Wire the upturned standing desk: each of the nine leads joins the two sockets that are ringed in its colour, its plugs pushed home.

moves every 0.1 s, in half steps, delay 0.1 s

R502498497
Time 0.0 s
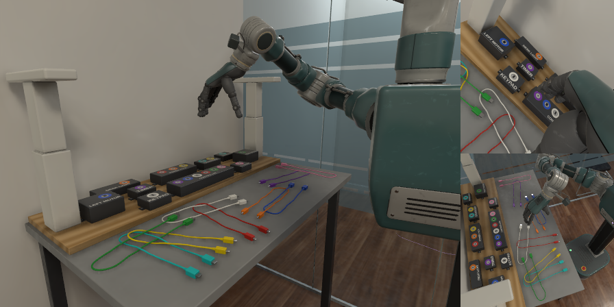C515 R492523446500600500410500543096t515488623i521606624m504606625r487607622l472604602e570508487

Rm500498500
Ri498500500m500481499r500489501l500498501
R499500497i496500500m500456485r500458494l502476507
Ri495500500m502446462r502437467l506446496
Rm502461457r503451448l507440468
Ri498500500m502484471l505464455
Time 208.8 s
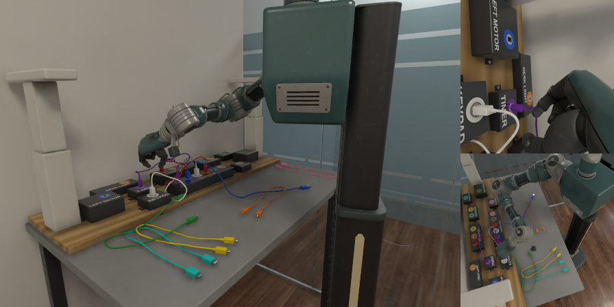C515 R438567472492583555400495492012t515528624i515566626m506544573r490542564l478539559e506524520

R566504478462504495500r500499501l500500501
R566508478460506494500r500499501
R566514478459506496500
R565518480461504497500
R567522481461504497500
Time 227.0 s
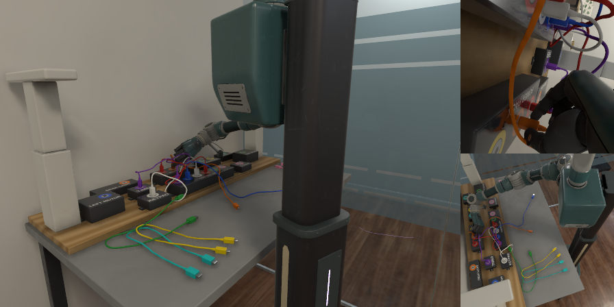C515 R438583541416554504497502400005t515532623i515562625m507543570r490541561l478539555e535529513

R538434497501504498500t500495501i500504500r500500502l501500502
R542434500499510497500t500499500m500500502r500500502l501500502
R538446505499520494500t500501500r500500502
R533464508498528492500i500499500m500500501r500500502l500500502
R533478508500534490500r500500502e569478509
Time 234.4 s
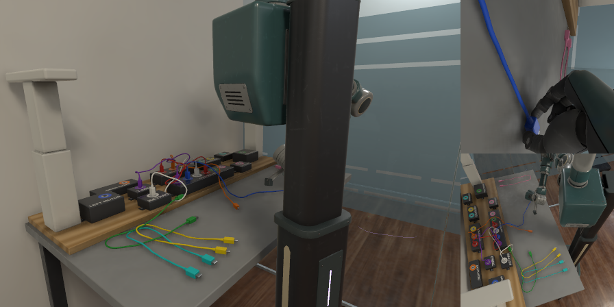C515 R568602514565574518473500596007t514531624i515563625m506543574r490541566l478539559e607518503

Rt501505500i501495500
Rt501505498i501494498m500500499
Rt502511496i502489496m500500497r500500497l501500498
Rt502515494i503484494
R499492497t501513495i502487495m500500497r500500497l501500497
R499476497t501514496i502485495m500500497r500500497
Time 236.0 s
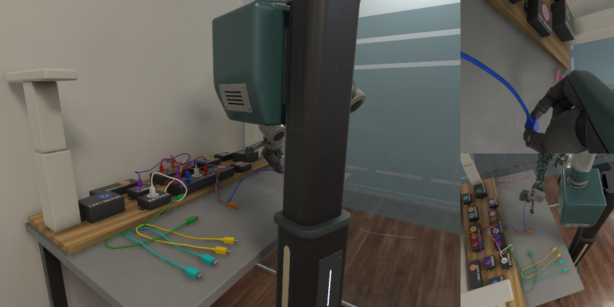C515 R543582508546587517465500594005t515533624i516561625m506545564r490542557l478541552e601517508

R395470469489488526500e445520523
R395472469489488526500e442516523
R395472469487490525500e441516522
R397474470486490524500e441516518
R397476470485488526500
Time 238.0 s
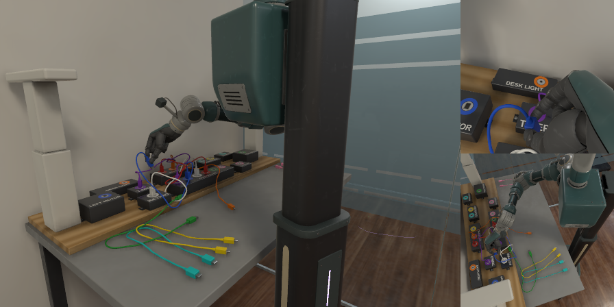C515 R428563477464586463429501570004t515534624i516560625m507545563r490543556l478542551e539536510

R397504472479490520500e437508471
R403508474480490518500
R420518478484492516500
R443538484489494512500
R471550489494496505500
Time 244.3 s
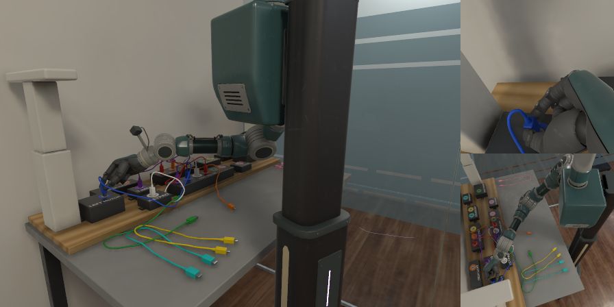C515 R400578459448563443426500567004t516533624i517560625m507545563r490543556l478542551e525552487

R498496499
R500490500e499494509
R501480498t501512496i501488496e498490513
R501476498t501507498i500493498
R502482497t502506498i500494498
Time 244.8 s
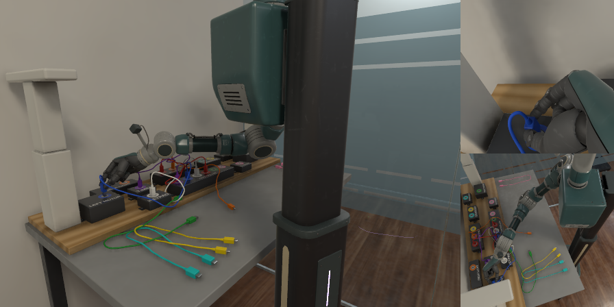C515 R400577459448563443426500567004t514533624i517560625m507545563r490543556l478542551e524551489

R501492498t502506499i500494498m500500501l500500501
Rr500500501
hold
R499502497500498500500
R498508496494498498500
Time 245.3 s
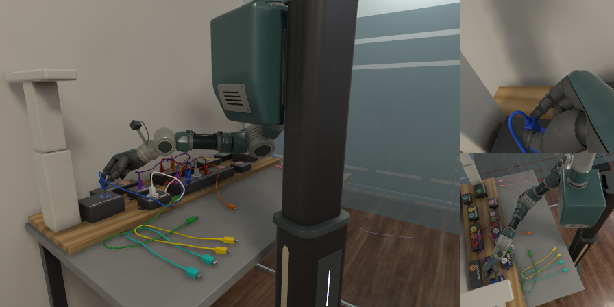C515 R400574459448563443426500567005t515532624i516560625m507545564r490543557l478542552e524551490

R497514498488498499500
R497516498490500500500
R498516499
R502512497
R501510498
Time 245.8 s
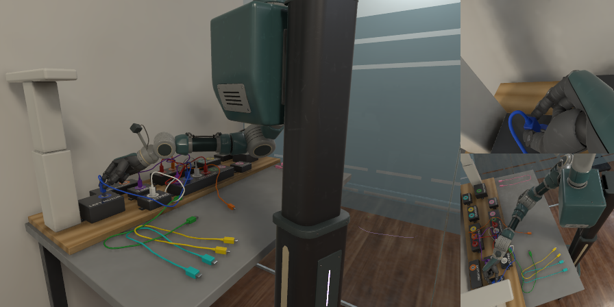C515 R399578459448560439426504567005t515533624i516560625m507545564r490543557l478542552e524551489

R498508499500494500500
R498506499499492497500t501508498
R501506498499504497500t500509497i501492497r500500499
R503506495501514498500t500511497i502490497m500500499
R503506492500508500500t500512496i502489496l500500499
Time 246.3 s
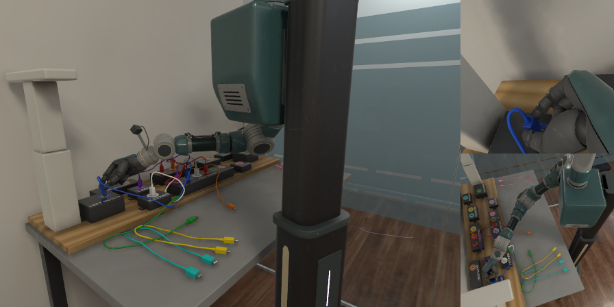C515 R399579459450560438424505565004t516533624i516560625m507545564r490543557l478542552e524550490

R501508496500498500500t500513496i502487496
Rt500514495i502485495
R500508500501498498500
hold
hold
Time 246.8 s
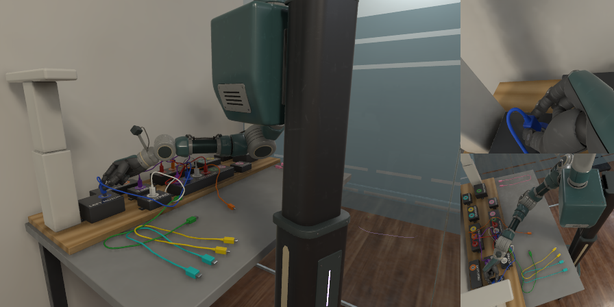C515 R399579459448559439426504567003t516534624i517560625m507545563r490543556l478542551e524551489

R499504497
R498500499500500500500
R498496499
R501492498
R503482499t499511497i501488496
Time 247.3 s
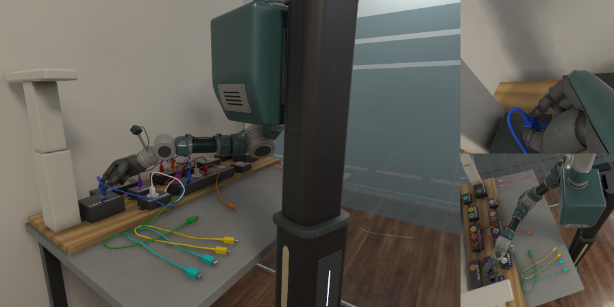C515 R399578459448559438426504567004t516534624i516560625m507545563r490543556l478542551e524551489

R504476501t500506499i501492498r499501499
R503482499t501505499i500494498r499500500
R501494498501500498500m500500501l501500501
Rt502507498
Rr500500501
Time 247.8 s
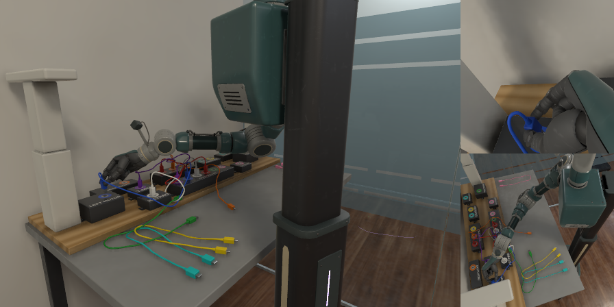C515 R400575460449560439426505567005t514533624i516560625m507545563r489543556l478542551e524551490

hold
R501500496499500502500
R501508496491500506500
R499516497486498510500
R499518497488498506500
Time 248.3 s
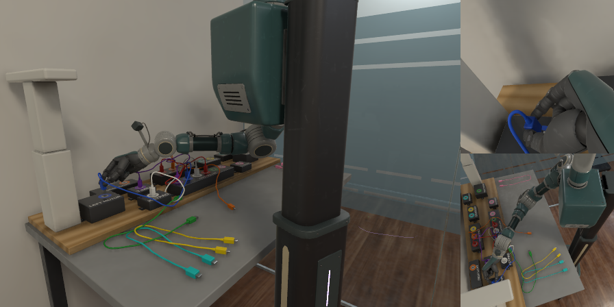C515 R400576459447556436425505566005t515533624i516561625m507545564r490543557l478542552e525551490

R499514497
R501512496
R501510496
R499508497501496498500
R498508499501494498500t500507498i501493498
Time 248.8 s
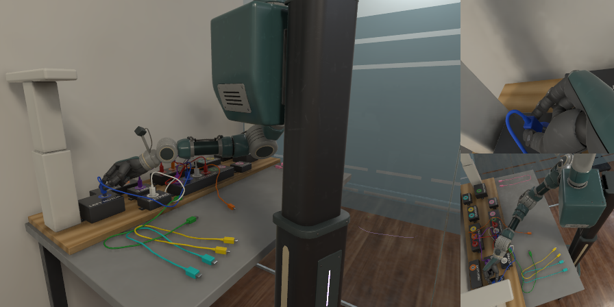C515 R400579459447552434425506565004t515533624i516561625m507545564r490543557l478542552e526552489

R500508500501502498500t500508498i501491498r500500499
R503508495500512500500t500510497i502490497
R503508492500508500500t499511496i502488496m500500499l500500499
R501508496501498498500t499513496i502487496e497494508
Rt500514496i502485495e495484518
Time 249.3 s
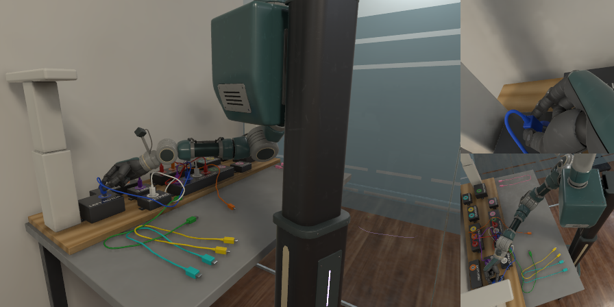C515 R399579459445552435426506567004t515534624i516561625m507545563r490543557l478542551e526554487

R502508501
hold
Rt500515495
R501506498
R501504498
R498500499500500500500
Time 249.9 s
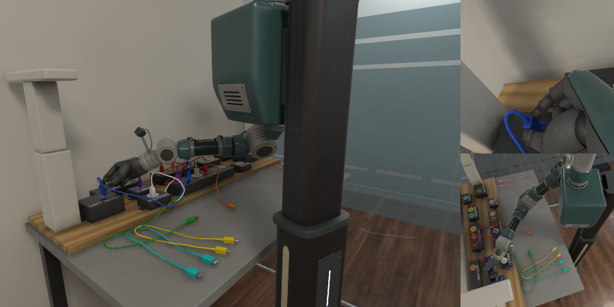C515 R399579459446553434425506566004t515534624i516560625m507545563r490543556l478542551e525552489

R498496499
R501492498
R503484499t501512496i502488496r500501499
R502478501t501507498i501493498m500501500
R502482501t501505498i501494498
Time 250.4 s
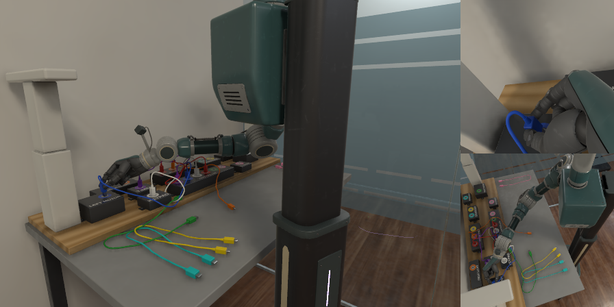C515 R400577459446553434425506566004t514534624i516560625m507545563r490543556l478542551e526551490

Rm500500501r500500501l501500501
R499498497501500498500r500499501
Rt501507499
hold
R501500498
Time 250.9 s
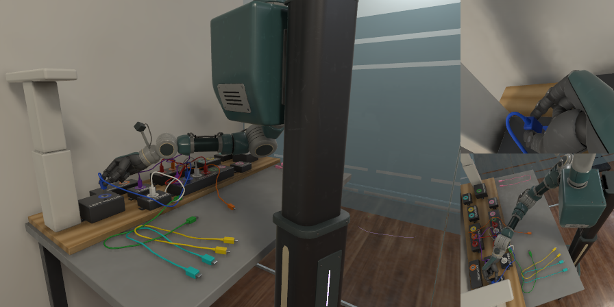C515 R400575459447553434425506566005t514532624i516560625m507545563r490543557l478542552e525551490

R501502498497500501500
R498508499491502503500
R497514501483504503500
R498518499486504503500
R499516497
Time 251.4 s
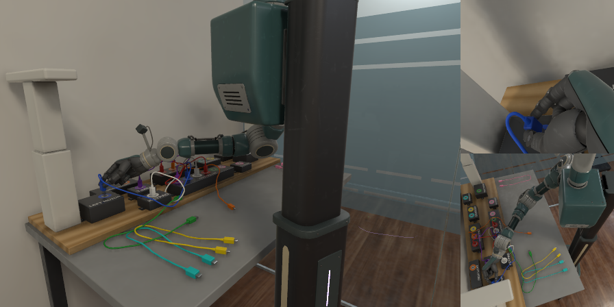C515 R399577460445548432426509566005t514533624i516561625m507545563r490542557l478542552e526551490

R499514497
R499512497
R499510497501496498500t501509497i500493498
R498510499501494498500t500511497i500492498
R500508500501502498500t501512496i501490497r500501499
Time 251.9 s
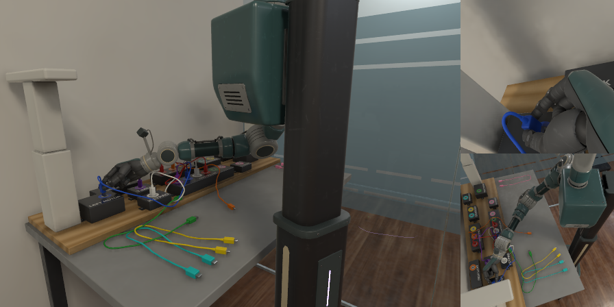C515 R399579459445546430425510565005t516533624i516560625m507545563r490542557l478542552e526552489

R502508497501512498500t500513496i502488497l500500499
R505508493501508498500t500515495i502487496m500500499
R502506497500498500500i502486495
hold
R501506503501498498500
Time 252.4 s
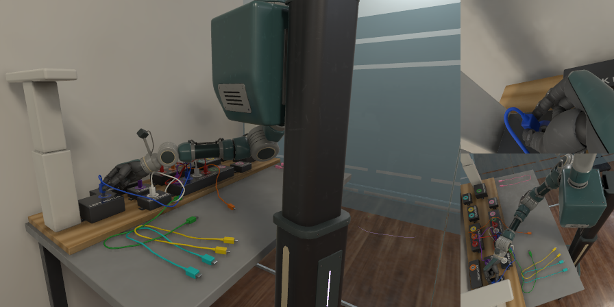C515 R399579459444545431426510567004t516533624i516560625m507545563r490543556l478541551e526553487

hold
hold
hold
hold
hold
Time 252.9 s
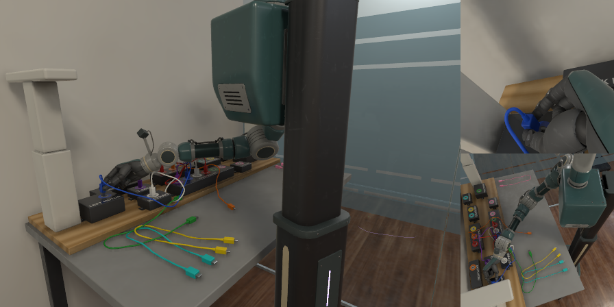C515 R399580459444546431426510567004t516533624i516560625m507545562r490543556l478541551e526553488

hold
hold
hold
hold
Rt499515495
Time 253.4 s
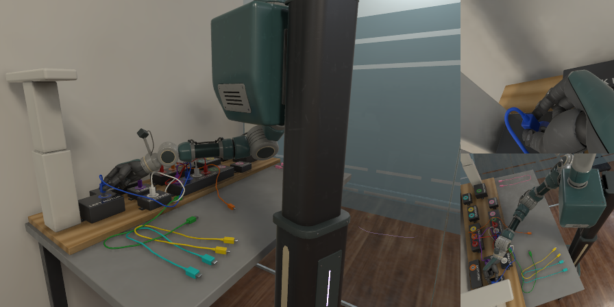C515 R399580460444546431426510567004t516533624i516560625m507545562r490543556l478541551e526553488

hold
hold
hold
hold
hold
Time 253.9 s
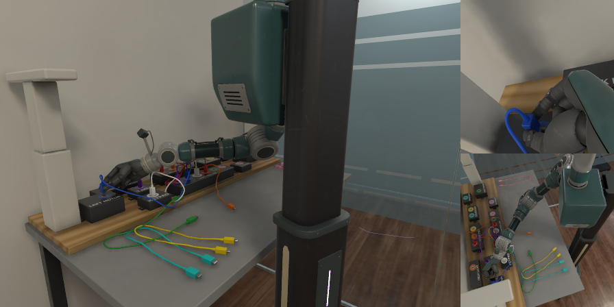C515 R399580459444546431426510567004t515533624i516560625m507545562r490543556l478541551e526553488

hold
hold
hold
hold
hold
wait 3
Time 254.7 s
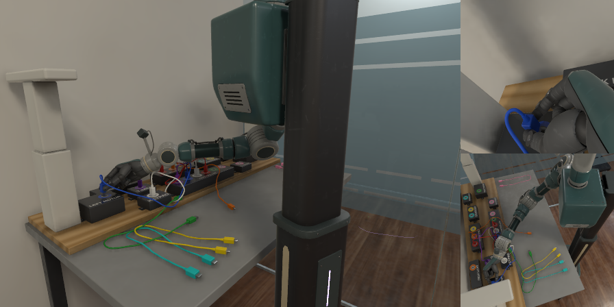C515 R399580459444546431426510567004t515533624i516560625m507545562r490543556l478541551e526553488

hold
hold
hold
hold
hold
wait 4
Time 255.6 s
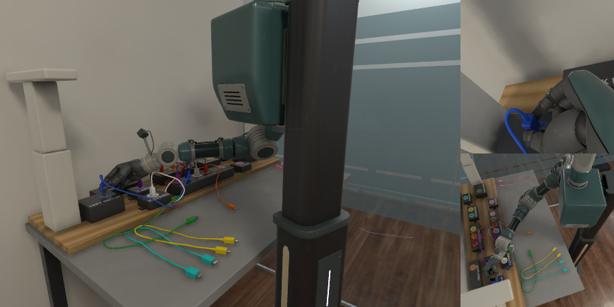C515 R399580459444546431426510567004t515533624i516560625m507545562r490543556l478541551e526553488

hold
hold
hold
hold
hold
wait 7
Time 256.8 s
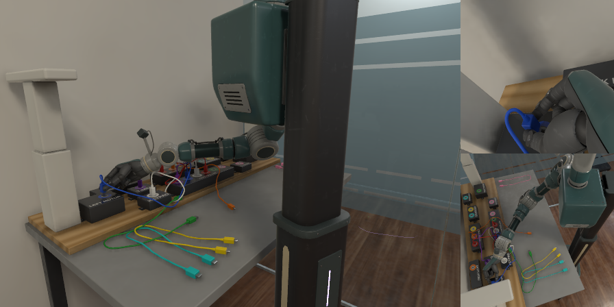C515 R399580459444546431426510567004t515533624i516560625m507545562r490543556l478541551e526553488

hold
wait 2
R498502499
R500498500
R500496500507498497500
R501494498511498495500
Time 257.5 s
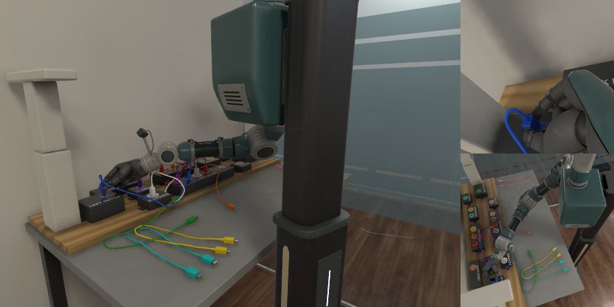C515 R399579460444546431426511567004t514533624i516560625m507545562r490543556l478541551e526552488

R502494497513498495500t500511496i502491497
R502496497512498496500t500506498i501495498
R501500498508498498500m500500501l500500501
R499500497503498499500r500499501
Ri501494499
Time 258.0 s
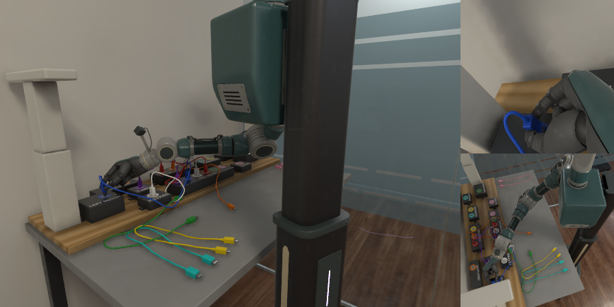C515 R400579460447554435425507566005t513533624i516561625m507545563r490543556l478541551e525552489

hold
hold
hold
R502500494t502506499m499500501
R501502491
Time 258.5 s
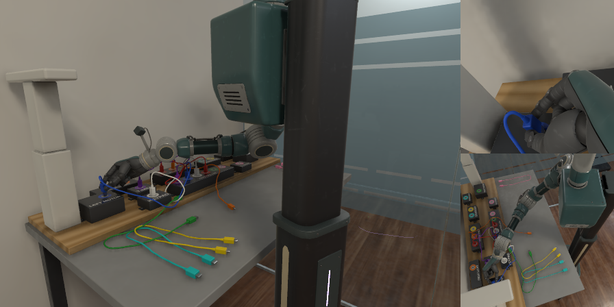C515 R400579460447554434425507566004t513533624i516561626m507545563r490542557l478541552e525551489

R501502491
R500500493
hold
hold
hold
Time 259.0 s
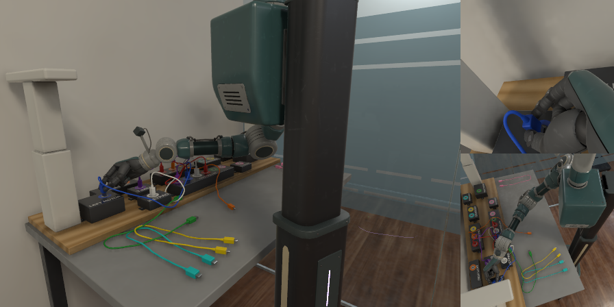C515 R400579458447554434425507566005t514533624i516561626m506545564r490542557l478541552e525552489

R502500497500506500500
R504500498500514500500t503506498
R502502497500512500500e506516480
hold
R499504502
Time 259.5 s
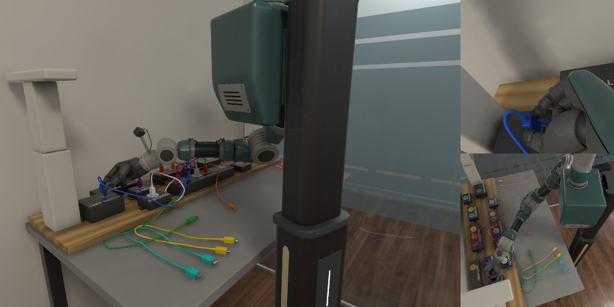C515 R400579458443554438430507571004t515533624i516561626m506545564r490542557l478541552e527555485

R500504500
R501504498
R501504498
hold
Ri500492498
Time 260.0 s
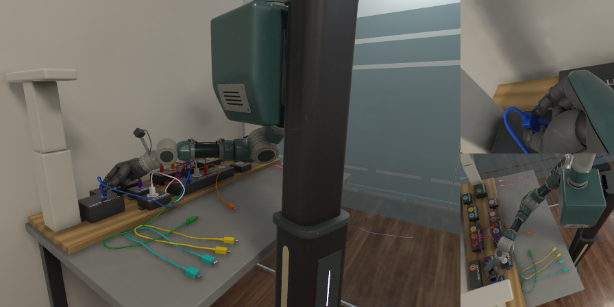C515 R400580459443554438430507571004t516534624i516561626m506545564r490542557l478541552e527555485

Rt500508498i501491497
Rt500510497i501489496m500500499r500501499
R501502498t501513496i502486495
R501500498t501516495i502484494l501500499
R501498498t501517494i502483494
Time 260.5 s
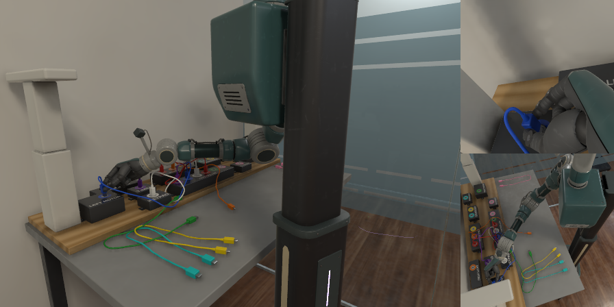C515 R400580459443554438430507571004t516534624i516560625m506545563r490543556l478541552e527555485

R499498497i503483494
R498500499t501514496i502486495
R498502499t501508498i502491497m500501499
R499504497t501506499i501493498
R499504497t500507498
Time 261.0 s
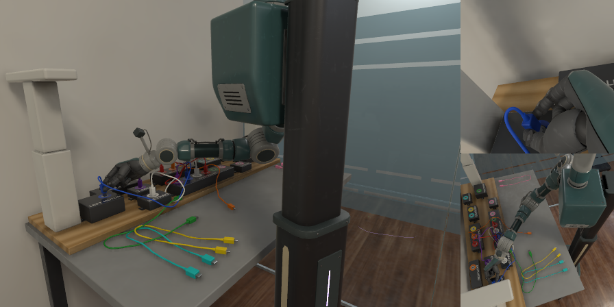C515 R400580459443554438430507571005t516533624i516560625m506545563r490543556l478541551e526555485

R501504498t500509498i501492498
R501506498t500511497i501490497
Rt500512496i502488496
Rt500514495i502486495
Rt499515495i502484494
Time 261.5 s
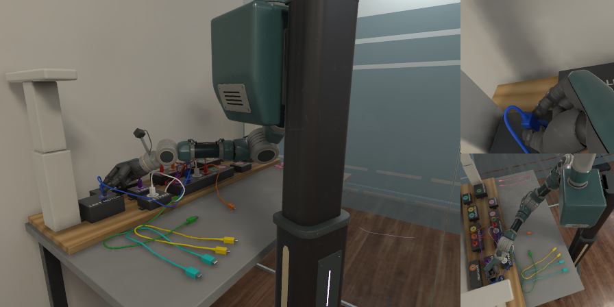C515 R400580459443554438430507571004t516534624i516561625m506546562r490543556l478541551e526555485

Rt500517494i503483493
hold
R499506497501498498500i503482494
R499504497501492498500t500518493i502482493
R501504498500490500500
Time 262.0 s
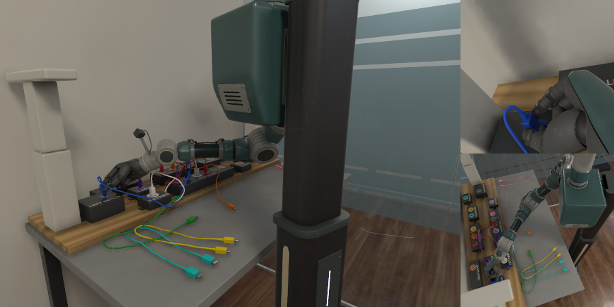C515 R400580459444554437429507570004t517534624i517560625m506546562r490543556l478541551e526555485

R504506498500500500500
R505506496501512498500t499518494
R503506495501504498500
R501506498500492500500
R501508503500494500500
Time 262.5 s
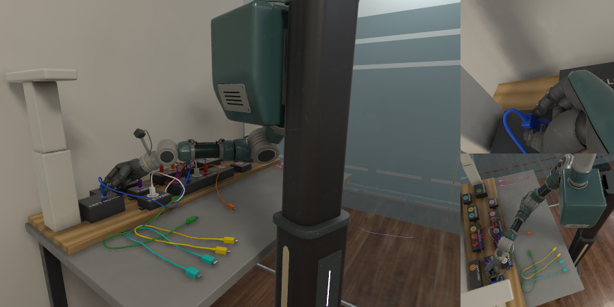C515 R400580459444554437428507569004t515534624i516560625m506546562r490543556l478541551e527555485

R502508501501502498500
hold
hold
hold
R502512497t502527489i504474488m500499501
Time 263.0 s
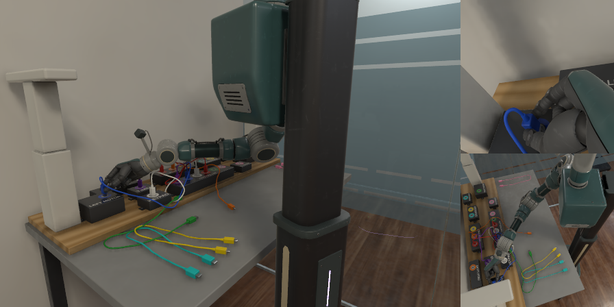C515 R400581459444554437428506569004t515534624i516560625m506546562r490543556l478541551e526554486

R502518497499498497500t503529487i505472486
R505520496499494497500t503530487i505471486
R504518498501494498500
R506522495501504498500
R508522491499512497500
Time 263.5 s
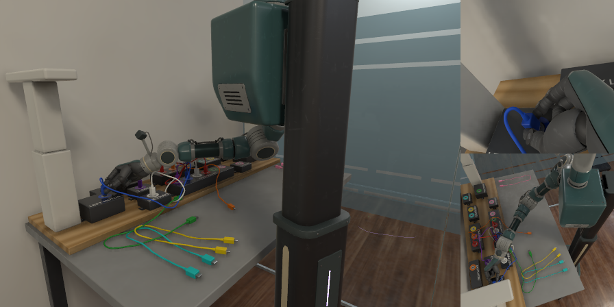C515 R400582459446553435426506567003t516535624i516560625m506545563r490543556l478541551e526553488

R508522491501508496500
R506524495501498496500
R503524495
R502524497
hold
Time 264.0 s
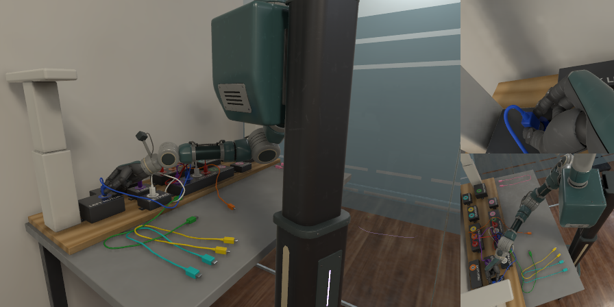C515 R400582459444553436428506569002t517535624i516561625m506545563r490543556l478541551e527555485

hold
R503522495
hold
R503522495501498496500t502532484i506467483
R503524495501494496500t503534482i507465481
R505526493501492496500t503535482i507464480
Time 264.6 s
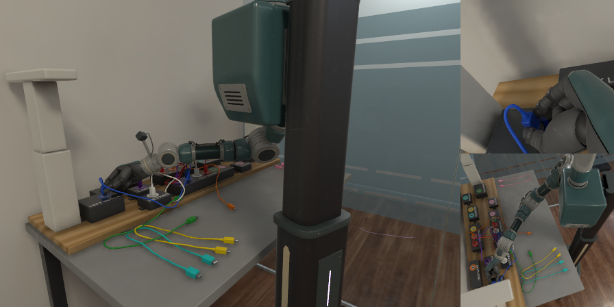C515 R400582459444553436427506568002t517536624i516561625m506545563r490543556l478541551e527554486

R507528493502504494500
R508528491502514494500
R507526490501508496500
R506526492501498496500
R503528492
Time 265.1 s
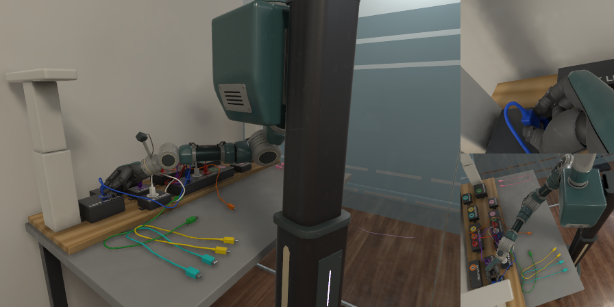C515 R400582459442553438429505570001t518537623i516562625m506545563r490543556l478541551e527556484

R503528492500498493500
R506528495
R509528497
R509528494
R504528491
